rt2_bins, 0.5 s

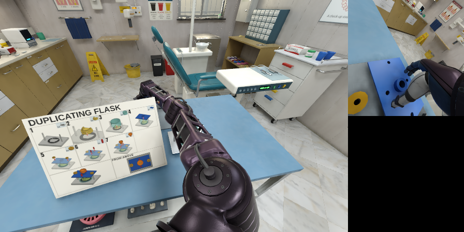R 613 -499 45, 0 0 -100, 96 -29 0, 68, tips 13 -3 105, 20 77 105, 5 78 105, -8 34 55, -18 33 50. Base. Head -57 41. Camera 97 -74 529, 41 -63 -66, -84 -54 0

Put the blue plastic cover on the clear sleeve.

0 128 128 128 128 128 128 97 128 136 128 128 122 128 128 122 128 128 128 128 128 128 128 128 128 128 128 128
